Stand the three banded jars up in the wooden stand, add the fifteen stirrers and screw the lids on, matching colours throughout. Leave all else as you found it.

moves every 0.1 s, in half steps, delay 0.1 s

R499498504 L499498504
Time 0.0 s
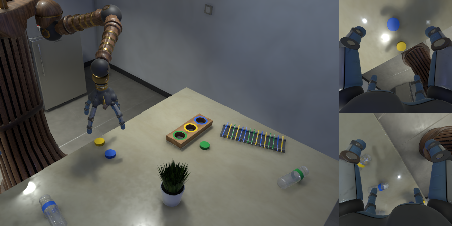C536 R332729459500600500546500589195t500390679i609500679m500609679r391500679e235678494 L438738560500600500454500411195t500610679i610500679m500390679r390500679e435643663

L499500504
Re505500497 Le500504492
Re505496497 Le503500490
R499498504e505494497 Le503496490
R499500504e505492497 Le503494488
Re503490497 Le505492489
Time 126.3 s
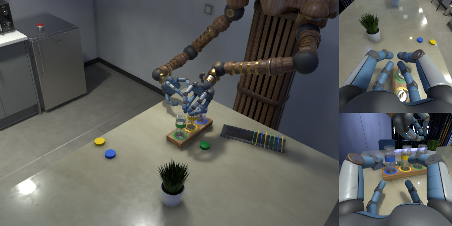C536 R538748639554500416440570461097t500442679i559500679m500558679r441499679e557747786 L547723565447553434423438512020t500520678i520500678m500480678r480500678e677649570

L628514470533494484500t500501501m500500501
L633522483534494482500
L632526493534492482500
L631534504534492482500
L629538511534492482500
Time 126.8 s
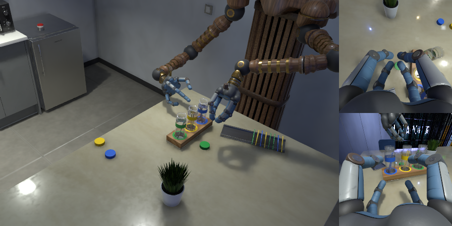C536 R538748639554500416440570461097t500442679i559500679m500558679r441499679e557747786 L582729559460577451414449490021t500520679i521500679m500479679r479500679e708643567

L625544519534490480500e580486504
L621550528532490480500
L614558536532490480500
L609564543533490478500
L598572551531490477500
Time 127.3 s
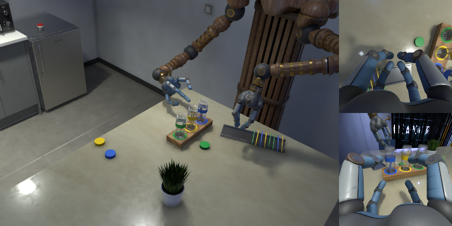C536 R538748639554500416440570461097t500442679i559500679m500558679r441499679e557747786 L618745568481595476409473468021t500521679i521500679m500480679r479500679e728643568

L588578560531490477500
L569576562528490479500e503540497
L552568555524492481500e491538496
L532552544516494486500e487530494
L519534530511496490500
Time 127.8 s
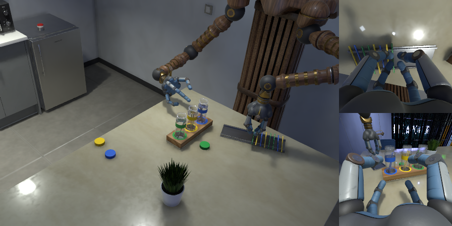C536 R538748639554500416440570461097t500442679i559500679m500558679r441499679e557747786 L635764583498600498409497458021t500521679i521500679m500480679r479500679e731653568

L510516515
hold
hold
hold
hold
hold
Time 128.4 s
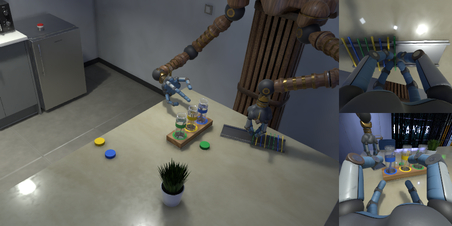C536 R538748639554500416440570461097t500442679i559500679m500558679r441499679e557747786 L636766585500600500410500457021t500521679i521500679m500480679r479500679e730654568

L499498502
L499498504
hold
hold
hold
L501512498500498500500
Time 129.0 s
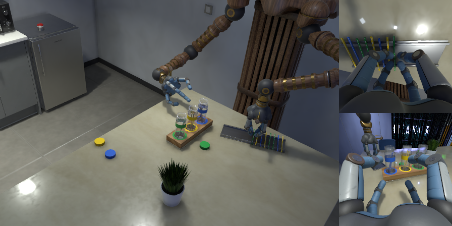C536 R538748639554500416440570461097t500442679i559500679m500558679r441499679e557747786 L636766585500600500410500457021t500521679i521500679m500480679r479500679e730654568

L501526498500494500500
L502530499
L500526500
L490516506500500500500
L481504509
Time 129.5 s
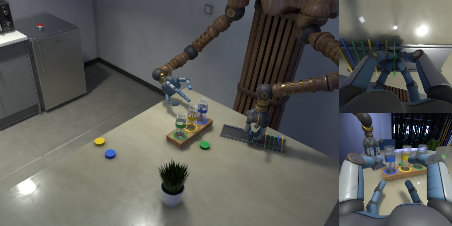C536 R538748639554500416440570461097t500442679i559500679m500558679r441499679e557747786 L634773585500600500411500455021t500521679i521500679m500480679r479500679e728659567

L490502506
L504506501t500497500i497500500m500502500r503500500
L508508500t500495500i495500500m500504500r505500500
L504508501t500495500i495500500m500505500r505500500
Lt500499499i498500499m500501499r502500499
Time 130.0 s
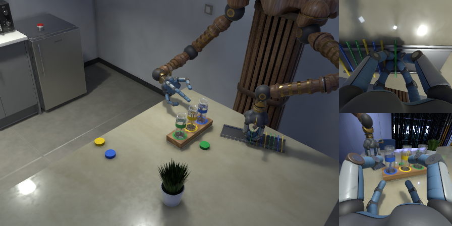C536 R538748639554500416440570461097t500442679i559500679m500558679r441499679e557747786 L634774585500600500411500455014t500516679i517500679m500483679r483500679e727661567

Lt500496498i494500497m500505497r506500497
Lt500493496i489500494m500509495r511500494
Lt500492495i488501493m500511494r513500493
Lt500493496m499510495
Lr509498495
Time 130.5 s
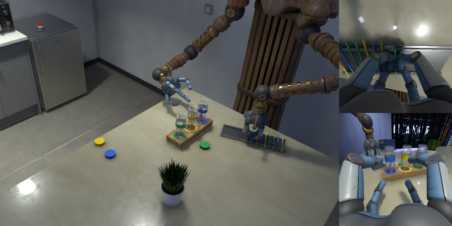C536 R538748639554500416440570461097t500442679i559500679m500558679r441499679e557747786 L634775585500600500411500455008t500514677i514498677m501486677r487501677e727661567

Li491503495
L504500501r508497495
hold
hold
Li491504495m497508496r508496496
hold
